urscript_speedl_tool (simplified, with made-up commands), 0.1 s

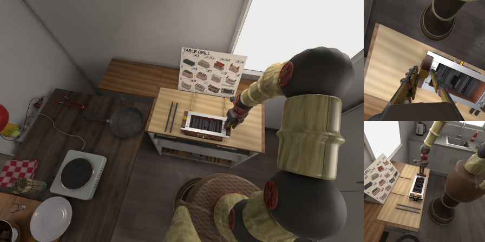R 283 906 377, 0 100 -1, -97 0 -26, 35. Base. Camera 1045, 0 91 41, 100 0 0

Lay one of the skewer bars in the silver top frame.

speedl(in_tool([-0.018, 0.023, -0.069, 0.00, 0.01, -0.22]), a=5)
rq_move(216)
set_base([0.000, 0.000, 0.00])
